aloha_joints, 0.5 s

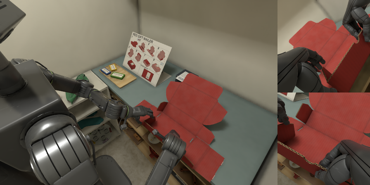R joints -8 32 3 118 47 -74 18, 420 -245 827, -13 37 -92, 99 6 -11, 0, tips 13 27 103, 17 36 103, 3 38 103, -11 38 102, -23 40 92. L joints 39 14 -81 113 -9 -77 65, 417 -109 859, 29 -14 -95, -86 40 -32, 55, tips 12 -7 104, 18 -78 105, 4 -72 105, -10 -72 102, -23 -71 92. Torso joints 730. Base. Camera 124 -425 1488, 45 55 -70, 74 -67 -6
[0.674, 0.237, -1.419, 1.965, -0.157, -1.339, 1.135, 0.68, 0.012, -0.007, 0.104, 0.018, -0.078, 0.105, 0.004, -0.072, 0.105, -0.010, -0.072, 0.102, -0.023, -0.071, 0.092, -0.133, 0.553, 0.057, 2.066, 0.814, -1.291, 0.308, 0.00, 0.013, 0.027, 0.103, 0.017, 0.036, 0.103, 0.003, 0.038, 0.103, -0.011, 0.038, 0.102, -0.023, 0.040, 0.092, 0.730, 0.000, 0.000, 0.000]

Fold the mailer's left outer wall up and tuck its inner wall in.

[0.309, 0.304, -1.372, 2.003, -0.893, -1.296, 1.300, 0.49, 0.013, -0.016, 0.104, 0.017, -0.070, 0.105, 0.004, -0.061, 0.105, -0.010, -0.062, 0.102, -0.023, -0.063, 0.092, -0.082, 0.611, -0.006, 2.025, 0.842, -1.306, 0.376, 0.00, 0.017, 0.060, 0.087, 0.014, 0.015, 0.089, 0.004, 0.029, 0.097, -0.011, 0.037, 0.102, -0.023, 0.041, 0.092, 0.730, 0.000, 0.000, 0.000]
